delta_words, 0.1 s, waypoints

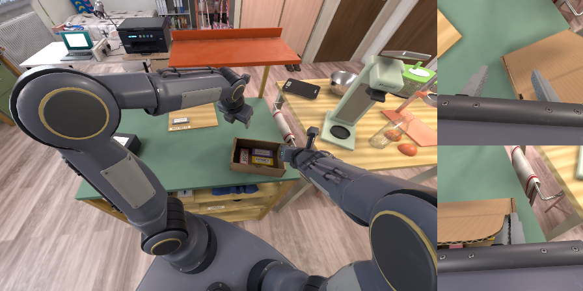R 279 496 375, 12 63 76, 99 -1 -14, 2. L 77 423 452, 24 90 36, 81 3 -59, 70. Base. Camera 649, 0 79 62, 100 0 0

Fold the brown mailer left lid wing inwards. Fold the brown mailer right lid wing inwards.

R right 1 down 4 away 1 tipnear 1 close 2 L right 24 down 20 tipnear 5 cw 7 tipleft 3 open 35 B500500499
